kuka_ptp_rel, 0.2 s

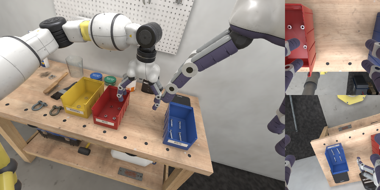R joints 140 21 -101 82 -45 105 128, 571 -121 1356, 0 0 -100, -40 92 0, 202, tips 29 -117 235, 29 116 235, -29 116 235, -29 -116 235. L joints 106 38 -86 99 -76 100 12, 677 242 1057, 2 -1 -100, 63 -78 2, 161, tips 29 93 235, 29 -93 235, -29 -93 235, -29 93 235. Torso joints 558. Camera 285 -151 1532, 57 54 -62, 77 -62 16

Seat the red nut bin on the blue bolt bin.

R: PTP_REL {A1 -0.02, A2 0.05, A3 -0.01, A4 0.07, A5 -0.01, A6 -0.04, A7 0.00}
L: PTP_REL {A1 0.86, A2 4.94, A3 -0.36, A4 4.99, A5 1.01, A6 0.00, A7 0.10}
L: GRIP(161.1)
